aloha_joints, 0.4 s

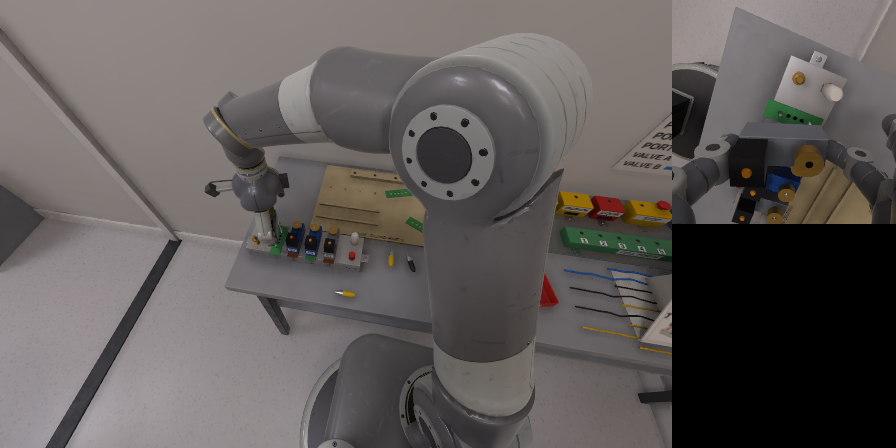R joints -36 22 23 102 -29 69 21, 358 430 155, -1 0 -100, 92 38 -1, 74, tips 0 -50 176, 30 98 175, 0 47 178, -30 95 176. Torso joints 693. Camera 9 174 731, 55 14 -83, 24 -97 0
[-0.629, 0.378, 0.409, 1.780, -0.498, 1.202, 0.375, 0.49, 0.000, -0.050, 0.176, 0.030, 0.098, 0.175, 0.000, 0.047, 0.178, -0.030, 0.095, 0.176, 0.693]

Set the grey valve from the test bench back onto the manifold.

[-0.662, 0.407, 0.339, 1.752, -0.481, 1.185, 0.663, 0.39, 0.000, -0.034, 0.174, 0.030, 0.098, 0.176, 0.000, 0.022, 0.174, -0.030, 0.095, 0.176, 0.693]
